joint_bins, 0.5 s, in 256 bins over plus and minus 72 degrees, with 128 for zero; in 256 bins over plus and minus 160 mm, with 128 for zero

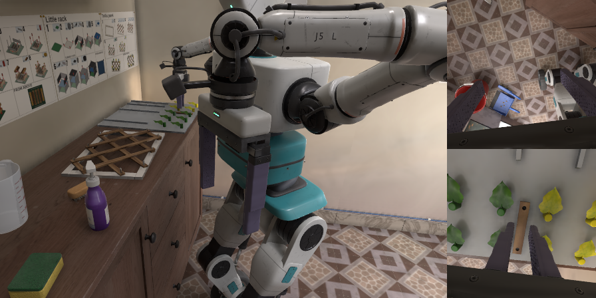R joints 67 134 -95 80 -70 72 -19, -3 -729 54, 0 1 -100, -63 -78 0, 25. L joints -11 124 26 112 125 -88 33, 364 347 238, 0 0 -100, 0 -100 0, 128. Torso joints 337. Base. Camera 592 710 529, -47 -78 -42, -87 50 4

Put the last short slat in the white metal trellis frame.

134 126 119 127 125 122 129 50 128 128 128 128 128 128 128 255 129 128 128 128
